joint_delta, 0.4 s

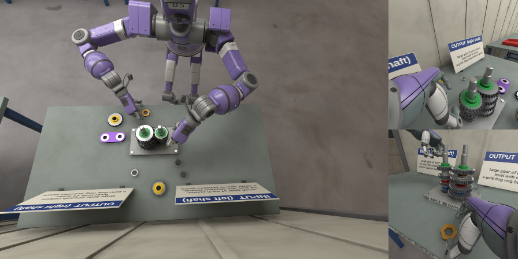R joints 83 74 -53 125 -101 47 -138, 471 -164 27, -12 47 -87, 97 26 0, 35, tips 15 12 111, 15 81 112, 6 44 74, -10 40 66. L joints 119 33 -65 86 81 -66 46, 633 16 162, -13 -47 -87, -97 26 1, 28, tips 16 -17 107, 17 -76 108, 6 -43 74, -10 -40 66. Torso joints 276. Base. Camera 892 99 944, -35 2 -93, -9 99 6

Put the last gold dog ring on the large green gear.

R473475469500425471534499t500500500i500500500m500500500r500500500 L508502488498508508500501t500500500i500500500m500500499r500500500
